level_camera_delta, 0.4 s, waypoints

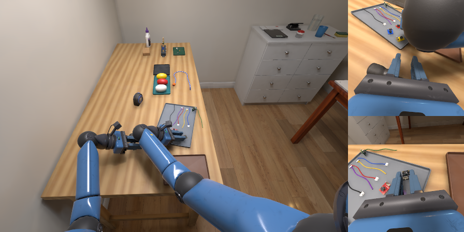R 37 685 523, 81 51 30, 35 0 -94, 21. L -165 661 464, 80 52 30, 35 0 -94, 30. Camera 707, 0 72 70, 100 0 0

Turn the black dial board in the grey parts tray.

R499499500499500500515 L500500500
